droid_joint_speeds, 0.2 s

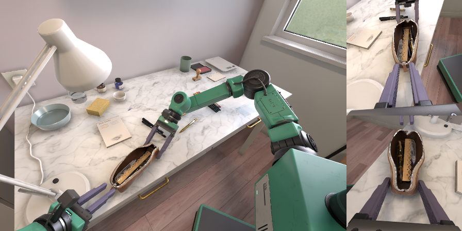R joints -54 123 30 97 -8 42 -94, 505 -113 15, 20 76 -61, 97 -26 0, 61. L joints 69 30 -44 47 -75 95 -87, 552 87 56, -5 -79 -61, -99 13 -9, 21. Torso joints 496. Camera 341 197 539, 21 -70 -68, -93 -36 8

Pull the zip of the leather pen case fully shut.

[0.00, 0.00, 0.00, 0.00, 0.00, 0.00, 0.00, 0.36, -0.04, 0.00, 0.00, 0.02, 0.00, -0.03, -0.01, 0.74, 0.000]
